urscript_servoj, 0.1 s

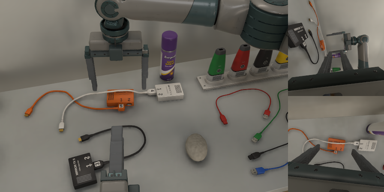R joints 90 20 -87 46 88 -92 82, 807 -239 70, 0 0 -100, -83 -55 0, 128. L joints 38 26 -47 107 -127 22 -95, 683 -55 120, 55 -83 0, 0 0 100, 32. Torso joints 661. Camera 427 256 662, 36 -60 -72, -86 -52 0
servoj([1.5738, 0.3506, -1.5149, 0.8002, 1.5341, -1.6065, 1.4351]) # right
rq_move(0) # right
servoj([0.6600, 0.4580, -0.8154, 1.8750, -2.2080, 0.3762, -1.6661]) # left
rq_move(192) # left
set_torso([0.661])

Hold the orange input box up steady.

servoj([1.5680, 0.3503, -1.5171, 0.8037, 1.5296, -1.6001, 1.4388]) # right
servoj([0.6604, 0.4576, -0.8159, 1.8740, -2.2076, 0.3757, -1.6665]) # left
